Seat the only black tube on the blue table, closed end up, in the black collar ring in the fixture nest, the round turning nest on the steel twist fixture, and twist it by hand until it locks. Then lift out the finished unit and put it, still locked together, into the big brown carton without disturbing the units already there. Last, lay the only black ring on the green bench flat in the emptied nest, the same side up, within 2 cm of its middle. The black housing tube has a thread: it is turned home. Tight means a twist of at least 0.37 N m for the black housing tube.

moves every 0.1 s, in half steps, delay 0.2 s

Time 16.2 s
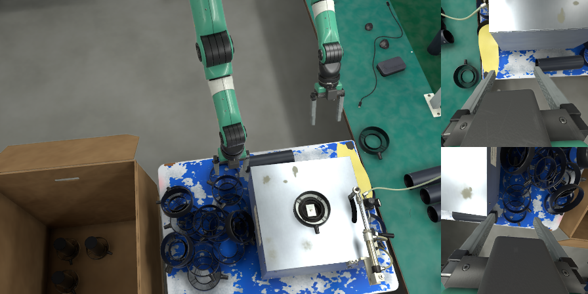C564 R509822386500600500401500483080e497717427 L592821431508588453401500483080e578732510

hold
R502500499499502498500
R505500497498506497500
R513500494497514492500
R521500492495522489500
R528498487495530484500
R531498485494536483500
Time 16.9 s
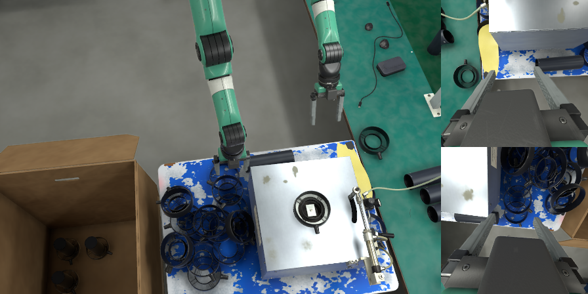C564 R510822385502600499401502486080e496718428 L592821431508588453401500483080e578732510

R530496484494540480500
R526496486494542480500
R523496488495542477500
R520496487495542477500
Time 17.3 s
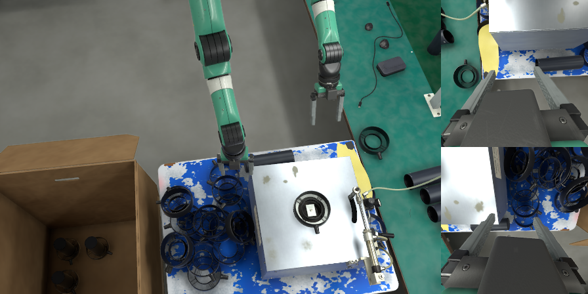C564 R515821383512599494401513509080e495721431 L592821431508588453401500483080e578732510

R514496489498542478500
R511496491498542478500
R507494493499542479500
R504494495501542478500
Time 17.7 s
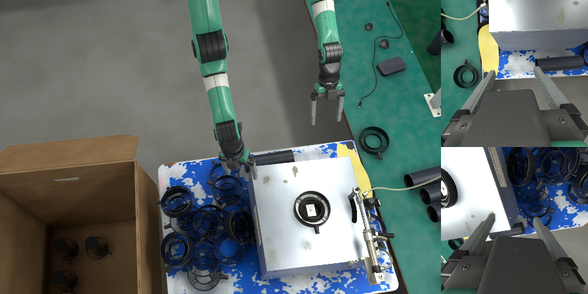C564 R518820381523597487409526533080e492724435 L592821431508588453401500483080e578732510

R501494494501542478500
R497494495502542477500
R493496500502542477500
R491494501502542477500
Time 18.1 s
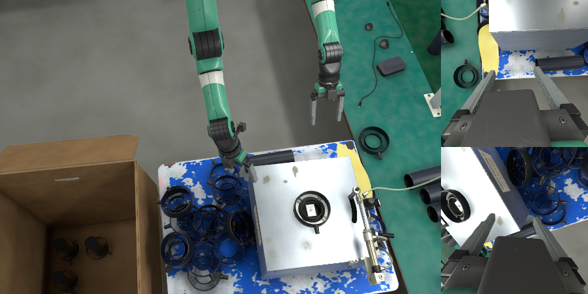C564 R519819380531593481424536554080e489727440 L592821431508588453401500483080e578732510

R488496503503542479500
R485494502505542478500
R483494503505542478500
R480494506505542478500
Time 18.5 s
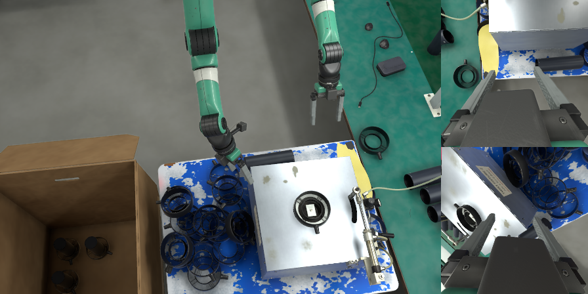C564 R517819380537590475442543570080e487729445 L592821431508588453401500483080e578732510

R479494508505542478500
R476494508505542478500
R476494510505542478500
R472494513505542478500
